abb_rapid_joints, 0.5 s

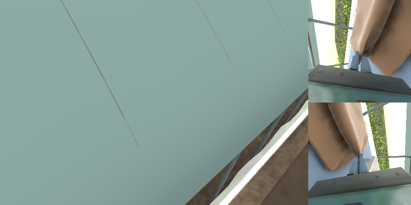R joints 82 37 -102 103 12 -61 8, 617 -128 85, 89 5 -45, 46 -7 89, 4. L joints 82 31 -102 99 13 -67 5, 627 113 87, 90 2 -44, -44 0 -90, 7. Torso joints 326. Base. Camera 1309 -625 1065, -58 48 -66, 63 78 2
T_ROB_R: MoveAbsJ [81.8,37.0,-102.1,103.2,12.3,-61.3,8.4], vmax, fine, tool0;
T_ROB_R: g_MoveTo 3.5;
T_ROB_L: MoveAbsJ [82.2,31.3,-102.1,99.0,13.3,-66.8,5.0], vmax, fine, tool0;
T_ROB_L: g_MoveTo 7.4;
Set_torso [325.9];
Set_base [0.0,0.0,0.0];

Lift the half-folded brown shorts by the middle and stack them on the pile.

T_ROB_R: MoveAbsJ [79.8,38.4,-102.8,107.2,10.9,-63.9,9.7], vmax, fine, tool0;
T_ROB_R: g_MoveTo 0.0;
T_ROB_L: MoveAbsJ [80.3,32.3,-102.5,102.8,12.9,-69.4,5.9], vmax, fine, tool0;
T_ROB_L: g_MoveTo 4.9;
Set_base [-0.1,-0.2,0.0];
